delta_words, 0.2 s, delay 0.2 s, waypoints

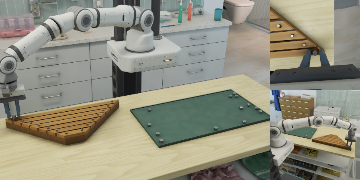R -479 683 1132, 0 100 0, -94 0 -35, 26. Base. Camera 746, 0 45 89, 100 -1 0

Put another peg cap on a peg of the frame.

R right 90 up 40 tipaway 0 open 1 B501500500
